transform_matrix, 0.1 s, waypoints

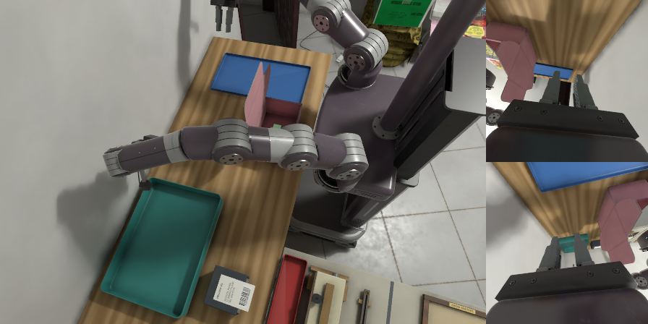R 575 -259 283, -1 62 -79, -100 -1 0, 28. L 574 263 284, 0 -61 -79, 100 0 0, 28. Base. Camera 143 567 1056, 22 -37 -90, -95 -31 -11
right matrix: 0.005 -1.000 -0.010 0.575 -0.787 -0.010 0.617 -0.259 -0.617 0.005 -0.787 0.283; gripper: 0.028
left matrix: -0.003 1.000 -0.002 0.574 0.789 0.001 -0.614 0.263 -0.614 -0.003 -0.789 0.284; gripper: 0.028
base: 0.000 0.000 0.000

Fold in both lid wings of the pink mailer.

right matrix: 0.005 -1.000 -0.010 0.576 -0.787 -0.010 0.617 -0.259 -0.617 0.005 -0.787 0.283
left matrix: -0.002 1.000 -0.004 0.576 0.785 -0.001 -0.619 0.264 -0.619 -0.004 -0.785 0.283
base: -0.032 0.000 -0.002
